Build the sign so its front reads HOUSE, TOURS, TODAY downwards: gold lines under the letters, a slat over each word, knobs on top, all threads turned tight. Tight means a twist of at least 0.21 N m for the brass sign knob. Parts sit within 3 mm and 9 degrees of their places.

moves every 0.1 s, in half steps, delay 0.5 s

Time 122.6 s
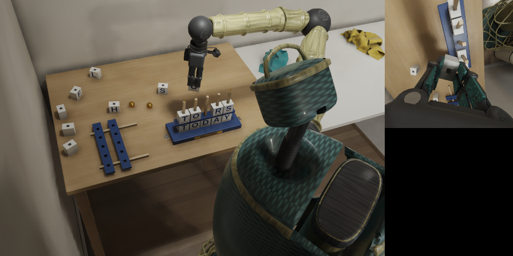C548 R523729520499600500498500400032e636685558

R502520497499494497500e489548516
R504520498500494500500e491550513
R505518496e495546511
R504518498500498500500e498530506
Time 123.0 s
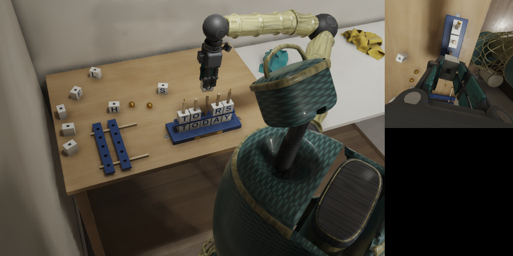C548 R532725514500600500532500405032e642691558

R499514497
hold
R499500497
hold
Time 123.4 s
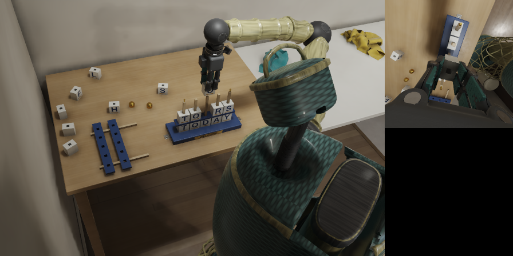C548 R534730514500600500535500406032e640702561

hold
hold
hold
hold
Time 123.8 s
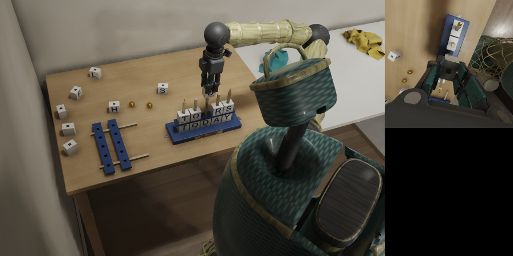C548 R533731514500600500536500407032e640703561

R497502501
R494508501
R494512501
R497514501e499510502
R501512498e499514502
R501510498
hold
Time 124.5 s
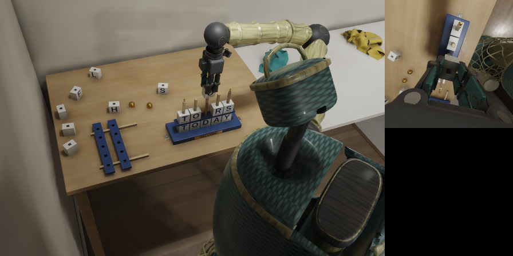C548 R533732514500600500536500407032e640703562

hold
hold
R498512499
R498526499
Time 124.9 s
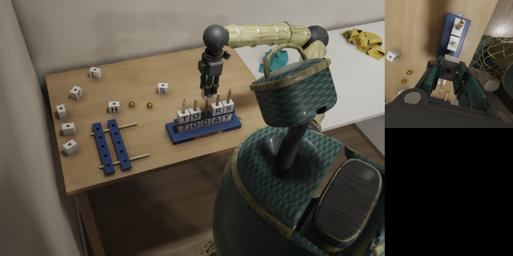C548 R533735514500600500536500407032e639705562

R500548500e509524501
R501566498e506540502
R500574500e506542502
R500570500e507538500
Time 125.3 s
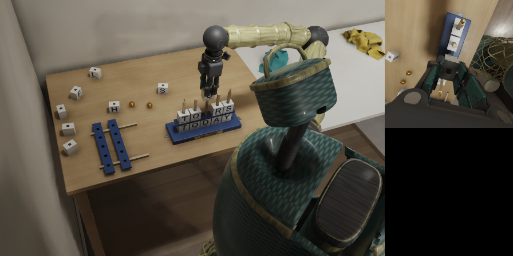C548 R533736514500600500536500407032e640706562

R498556499e504534501
R498544499e504526501
R498530499e504518501
R501518498500500500524e503512499
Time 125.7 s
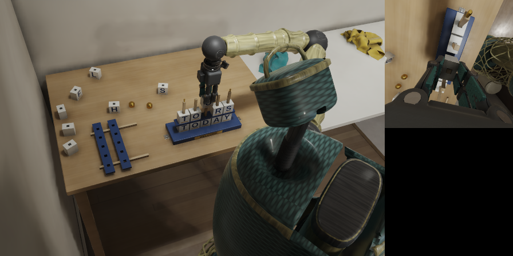C548 R533749514500600500536500407032e641713562

R501508498e500510500
Re500504500
hold
hold
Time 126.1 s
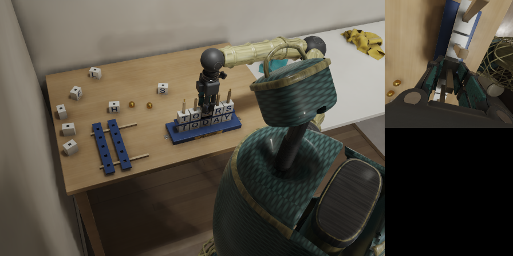C548 R533760514500600500536500407032e642719562

hold
R498484499
R498464499
R498434499
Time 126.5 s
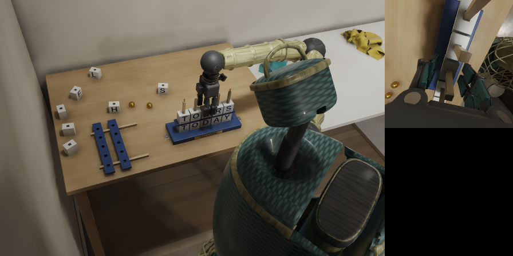C548 R533761514500600500536500407056e642720562

R500408500
R498390499e479468505
R499384497e474468506
R497392498500504500500e468466504
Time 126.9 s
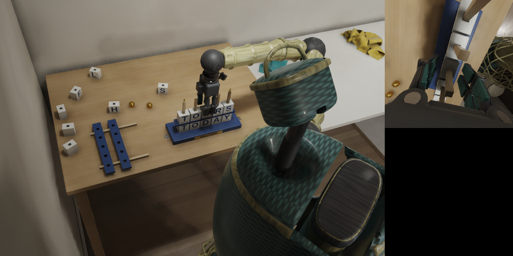C548 R533757514500600500536500407056e641718563

R491408496500512500500
R479438492501530498500
R466468489499550497500
R453500484498568499500e448484508
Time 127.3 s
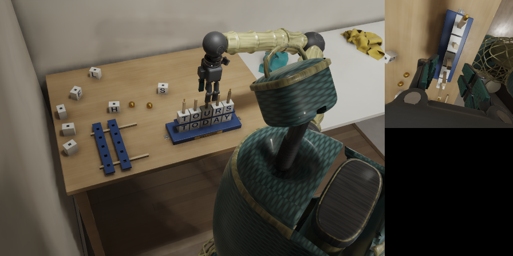C548 R533731514500600500535500406056e637711563

R447518482500580500500e444488507
R443526480500584500500e447486507
R442526479500588500500e448484505
R444526478500588500500e447484502
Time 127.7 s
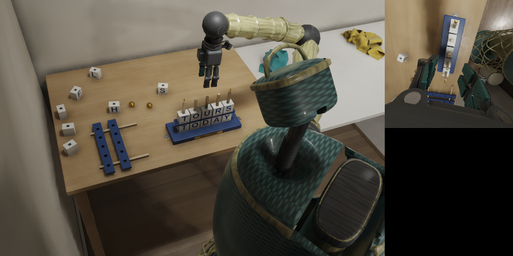C548 R529720513500600500514500401056e629704564

R443526480501588503500e446490501
R443528480501588503500e447486500
R443528480499586502500e445488498
R443526480500586500500e445486498
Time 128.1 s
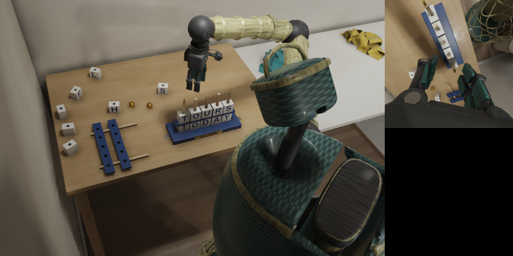C548 R516725509501600500452500412056e616701566

R443526480500588500500e445484496
R443524480499588502500e446486494
R443524480501586503500e446490494
R444526478502588501500e444488493
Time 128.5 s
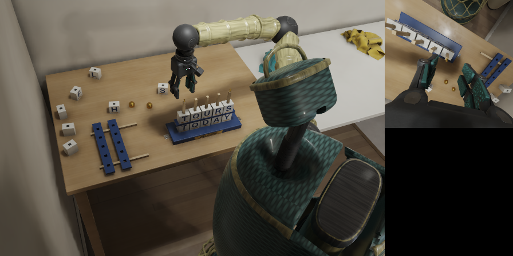C548 R504731504500600500408500461056e604698566

R443528480500588500500e444486490
R442526479499586502500e446488490
R443526480499586502500e446486487
R443526480500588500500e444486486
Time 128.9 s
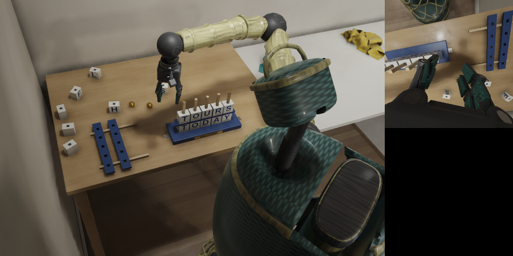C548 R490738500500600500406500534056e591695565

R443526480500588500500e447486485
R444526478501588503500e447488482
R444524478501586503500e447492482
R443526480499588502500e445494481
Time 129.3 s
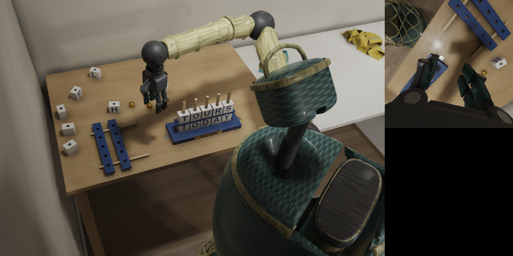C548 R477744495501600500448501585056e578692562

R443528480500588500500e446492480
R443528480500588500500e446490477
R443526480499586502500e448490476
R447528482499582502500e450494477
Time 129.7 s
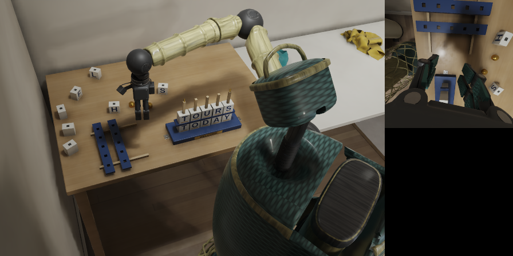C548 R466749491500600500504500600056e566689558

R451534483502576501500e452500479
R461554485502560501500e460514484
R475574490499540502500e470526491
R488574496499520502500e481532499
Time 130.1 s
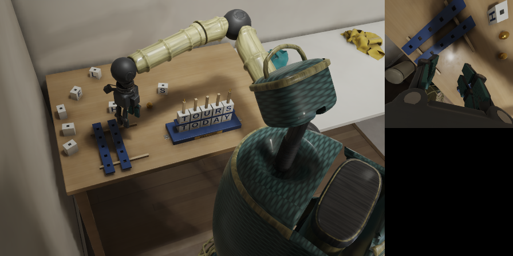C548 R453755487500600500565500576056e553687553

R497560501e491530503
R501540498e495524504
R501522498
R500510500
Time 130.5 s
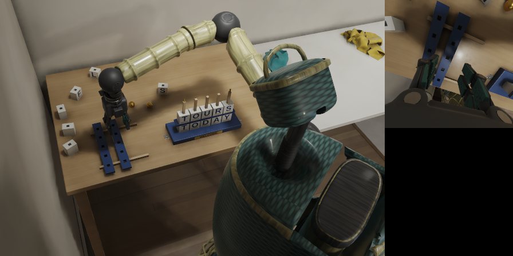C548 R445767484501600500592500539056e544690549

hold
hold
hold
R501512498
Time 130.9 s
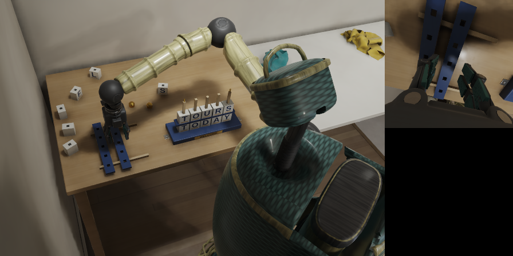C548 R444777484500600500593500537056e542695550

R503524499
R502534501
R502536501500502500500e496520502
R503530499e498520503
R503520499
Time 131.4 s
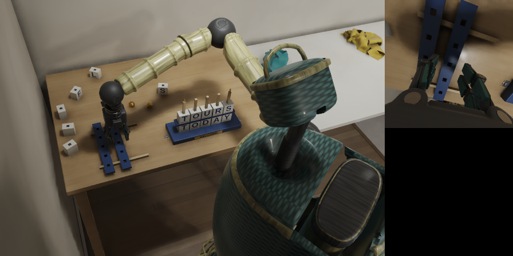C548 R444778484500600500593500537056e542695550

hold
hold
R500500500500500500469
R500500500
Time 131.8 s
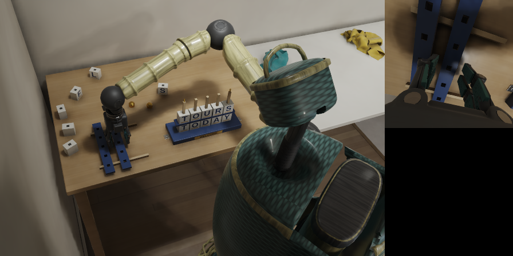C548 R445785484500600500593500536056e541699550

hold
hold
hold
hold
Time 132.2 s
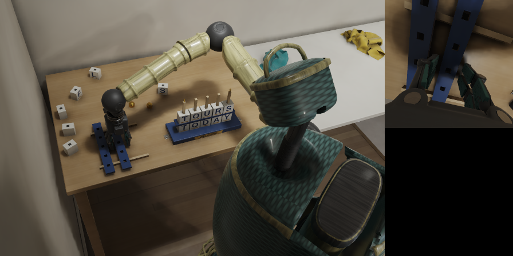C548 R445787484500600500593500536056e541700551

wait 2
R498486499
R500466500
R500438500e510474500
R501412498e514462497
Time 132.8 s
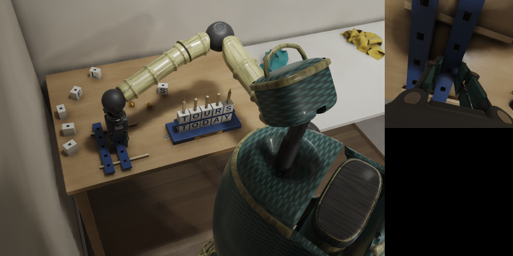C548 R445787484500600500593500536036e541700551

R501394498e515448493
R501386498e516444491
R504386501500496500500e517448493
R514394505500492500500e524456497
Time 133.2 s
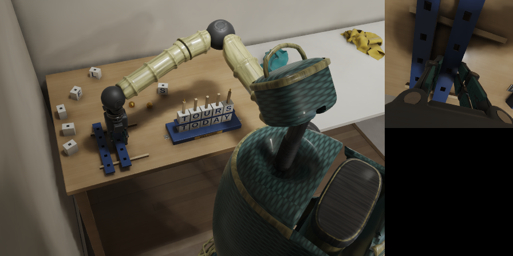C548 R445780484500600500593500536036e542696550

R540418513501480498500e542470510
R566440521501466498500e564484523
R587462529500456500500e584500534
R603476535498450499500e597510538
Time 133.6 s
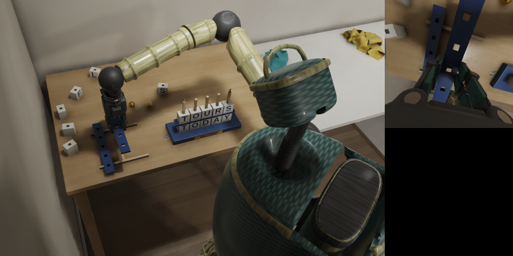C548 R445755484499600500593501537036e547684549

R607482535499446497500e603516537
R609482536501444498500e606518532
R607482535501446498500e607522528
R607484535501446498500e611524523
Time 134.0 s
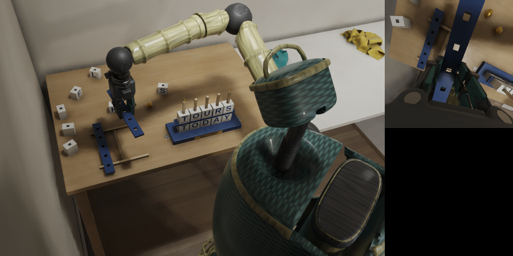C548 R461740490499600500579501562036e560680554

R607484535499444497500e611528519
R609482536499444497500e613530513
R609482536501446498500e616532508
R605484534501446498500
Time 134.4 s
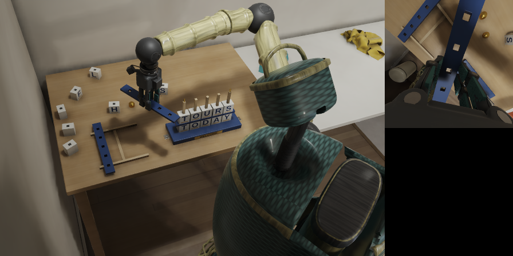C548 R482736497499600500551500586036e584684561

R602482532501448498500
R596484530501452498500
R581492527501458498500
R567502522499466497500
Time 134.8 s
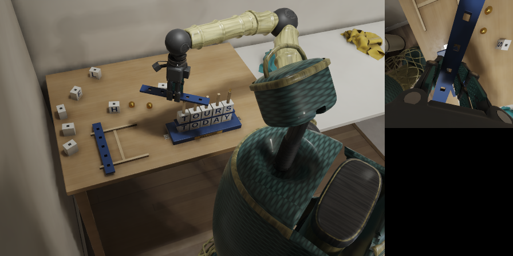C548 R506732505499600500512500599036e610691564

R543520515499478497500e546534493
R523536506501488498500
R508536503501494498500
R500522500
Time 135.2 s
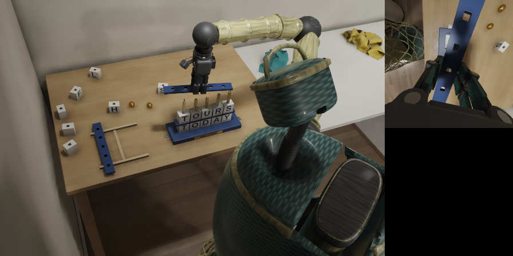C548 R527729512499600500476500597036e634697562

R499510497
hold
hold
hold
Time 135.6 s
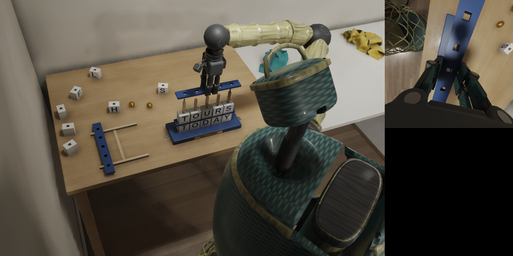C548 R533735514500600500464500593036e641703561

hold
hold
hold
R497510501
R497522501
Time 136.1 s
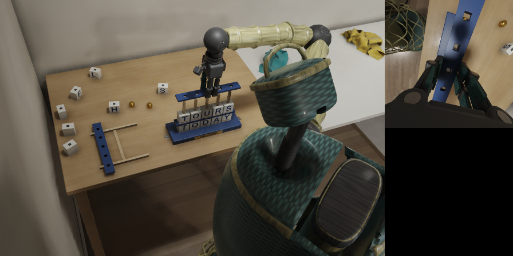C548 R533737514500600500464500593036e641703561

R497526501
R498524499
R498520499
R498514499
hold
R500502500
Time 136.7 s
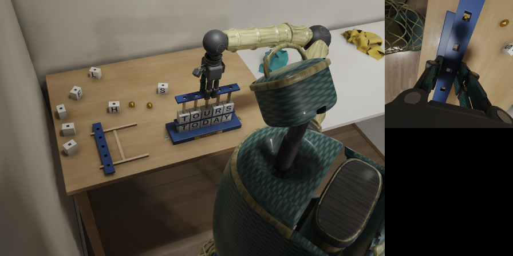C548 R533741514500600500464500593036e642704561

hold
hold
R498510499
R498522499
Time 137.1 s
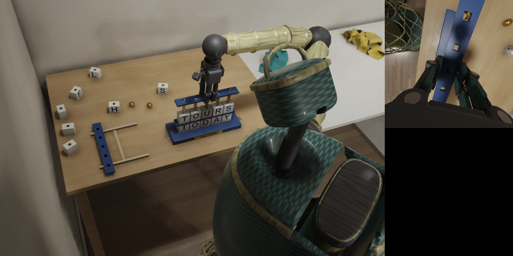C548 R533744514500600500464500593036e642705561

R500538500
R500548500
R500548500
R498538499
R500524500
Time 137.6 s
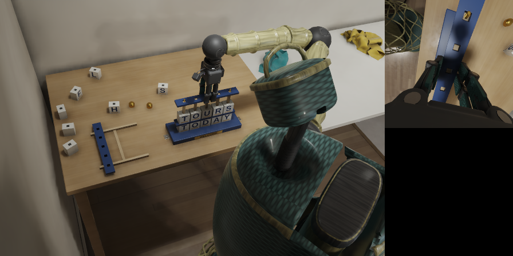C548 R533746514500600500464500593036e642706561

R500514500500500500518
R498506499
R498502499
hold
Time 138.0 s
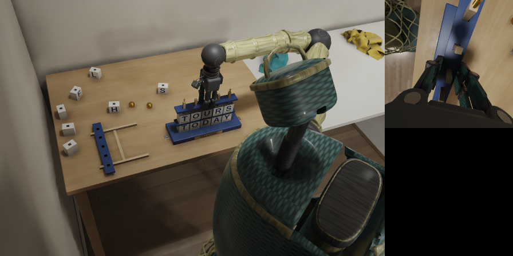C548 R533755514500600500464500593036e643709561

hold
hold
R500484500e502504501
R501466498
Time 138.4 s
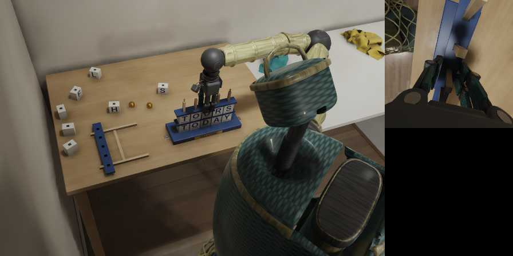C548 R533758514500600500464500593053e643709561

R499438497
R498416499
R493414503
R488426511500502500503
R475456529500506500500e478488504
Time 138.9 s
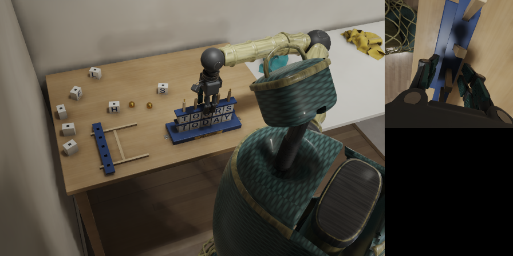C548 R533756514500600500464500593054e643709561

R459488545500510500500e473498508
R444522563500514500500e467502509
R433544575500518500500e463508511
R429556582500520500500e458512512
